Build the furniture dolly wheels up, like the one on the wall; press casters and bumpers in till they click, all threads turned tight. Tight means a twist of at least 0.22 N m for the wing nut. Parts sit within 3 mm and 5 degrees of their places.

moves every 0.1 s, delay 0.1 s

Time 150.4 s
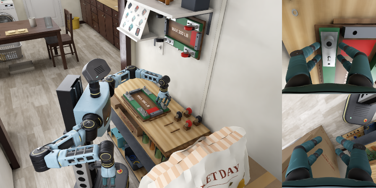C534 R462742412501600500495500600033t519475631i519525631m481525631r481475631e387704414 L544767601501600501413501451044t519531631i519470631m481470631r481531631e480716642

L500477500t500488500i500512500m500512500r500488500
L501471500
L511473499500503500500t500488500i500512500m500512500r500488500
L529481497500507500500t500497499i500504499m500504499r500496499
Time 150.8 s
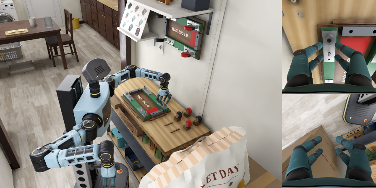C534 R462742412501600500495500600033t519475631i519525631m481525631r481475631e387704414 L544760601501600501413501451025t519520631i519479631m481479631r481522631e480715642

L550493494500513500500t500492497i500511496m500511496r500489496
L567506491500517500500t500497499i500504499m500504499r500496499
L569516490500518500500t500492498i500511496m500511496r500489496
L558522492500515499500t500490496i500516493m500516493r500484493
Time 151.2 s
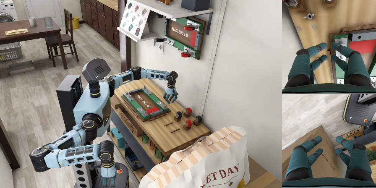C534 R462742412501600500495500600033t519475631i519525631m481525631r481475631e387704414 L560758599500600500407500463010t519514629i519487629m481487629r481514629e490714634

L539522495500510499500t500501501i500500501m500500501r500500501
L521517498500506498500t500498500i500505499m500505499r500495499
L509512500t500506503i500490504m500491504r500508504
Li500492503
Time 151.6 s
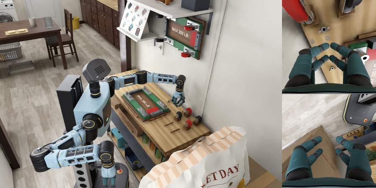C534 R462742411501600500495500600033t519475631i519525631m481525631r481475631e386704414 L573764597499600500403499474000t519510629i519494628m481493628r481508628e500715620

Lt500505502
hold
Li500498501
hold
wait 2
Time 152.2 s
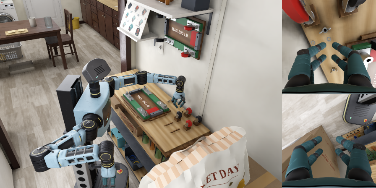C534 R462742411501600500495500600033t519475631i519525631m481525631r481475631e386704414 L574765597500600500403500475014t519515631i519485631m481485631r481515631e501716619

hold
L499499501
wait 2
L499516501
L499531501
L499535501501500501500
L499526501
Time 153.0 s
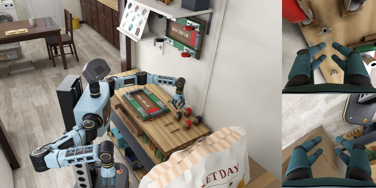C534 R462742411501600500495500600033t519475631i519525631m481525631r481475631e386704414 L574771597500600500403500475014t519515631i519485631m481485631r481515631e500717620

L499513501500500500500
hold
hold
hold
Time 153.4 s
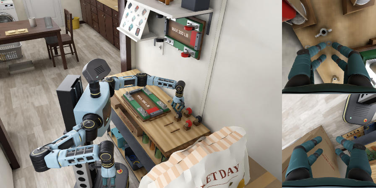C534 R462742411501600500495500600033t519475631i519525631m481525631r481475631e386704414 L574776597500600500403500475014t519515631i519485631m481485631r481515631e500720619

hold
L500500500
Lt500495500i500505500m500504500r500496500
L499501500
L499501501t500495500i500505500m500504500
L499501501t500495500i500505500m500504500r500496500
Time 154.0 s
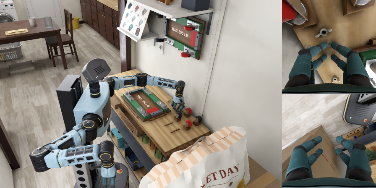C534 R462742411501600500495500600033t519475631i519525631m481525631r481475631e386704414 L574776597500600500403500475007t519511631i519488631m481488631r481512631e500720619

Lt500495500i500506500m500504500r500496500
Lt500495500m500504501
Li500507499m500505500r500496500
L498501501r500496500
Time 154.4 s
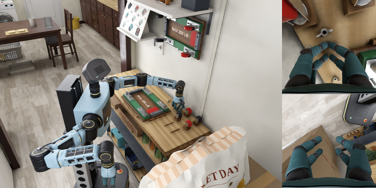C534 R462742411501600500495500600033t519475631i519525631m481525631r481475631e386704414 L574776597500600500403500474000t519506631i519490632m481492631r481508631e500720619

Lt500496498i500507497m500505497r500496498
Lt500493497i500511495m500508496r500492496
hold
hold
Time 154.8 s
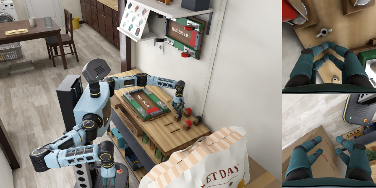C534 R462742411501600500495500600033t519475631i519525631m481525631r481475631e386704414 L574776597500600500403500475000t519505631i519492632m481494631r481506630e500720619

L499498500
L498492500
L493476500500502500500
L485459499500504500500
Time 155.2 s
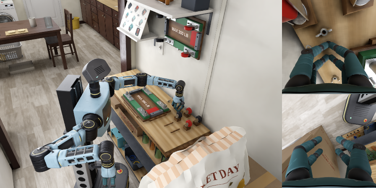C534 R462742411501600500495500600033t519475631i519525631m481525631r481475631e386704414 L574775597500600500403500475000t519505631i519492632m481494631r481506630e500720619

L467451496500510500500
L448452493500516501500
L431463491500522501500
L421475490500525501500
